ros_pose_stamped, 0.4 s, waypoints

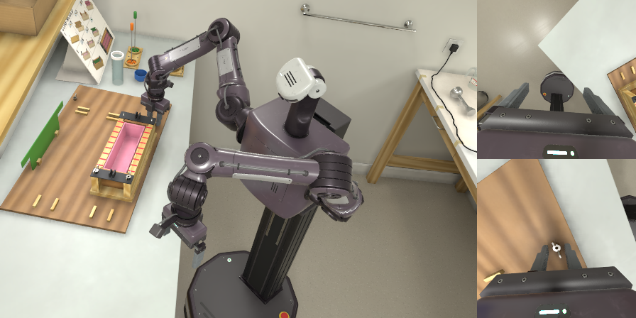R 70 -645 33, 0 0 -100, -32 95 0, 32. L 510 52 328, 0 0 -100, 0 -100 0, 110. Base. Camera 969 508 1280, -58 -43 -69, -71 68 17
right_pose: {position: {x: 0.0704, y: -0.6451, z: 0.0331}, orientation: {x: -0.161, y: 0.987, z: 0.001, w: 0.001}}
right_gripper: {position: 0.0322}
left_pose: {position: {x: 0.5097, y: 0.0523, z: 0.3276}, orientation: {x: -1.000, y: 0.000, z: 0.001, w: 0.001}}
left_gripper: {position: 0.1100}
base: {forward: 0.0000, left: 0.0000, turn_left: 0.000}

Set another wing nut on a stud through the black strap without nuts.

right_pose: {position: {x: 0.0706, y: -0.6446, z: 0.0265}, orientation: {x: -0.161, y: 0.987, z: 0.001, w: 0.001}}
left_pose: {position: {x: 0.5096, y: 0.0526, z: 0.3276}, orientation: {x: -1.000, y: 0.000, z: 0.000, w: 0.000}}
base: {forward: 0.0001, left: -0.0001, turn_left: 0.000}
